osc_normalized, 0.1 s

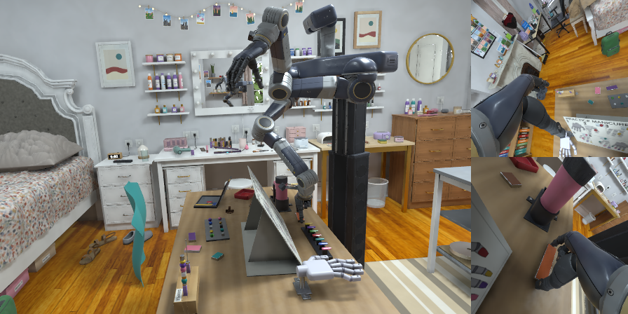R 209 14 13, 0 0 -100, -55 -84 0, 59, tips 15 -3 124, 15 97 126, 7 44 67, -10 40 59, -21 41 54. L 569 169 602, 0 0 -100, -100 0 0, 96, tips 15 12 123, 21 -106 124, 4 -106 125, -13 -107 122, -28 -104 102. Base. Camera 1115 1052 595, -48 -85 -21, -87 50 -5

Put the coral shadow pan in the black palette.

[0.000, 0.000, 0.062, 0.000, 0.000, 0.000, 0.08, 0.000, 0.000, 0.000, 0.000, 0.000, 0.000, 0.000, 0.000, -0.009, 0.000, 0.000, 0.000, -0.001, 0.003, -0.007, 0.000, 0.000, 0.000, 0.000, 0.000, 0.000, -1.00, 0.000, 0.000, 0.000, 0.000, 0.000, 0.000, 0.000, 0.000, 0.000, 0.000, 0.000, 0.000, 0.000, 0.000, 0.000, 0.000, 0.000, 0.000]
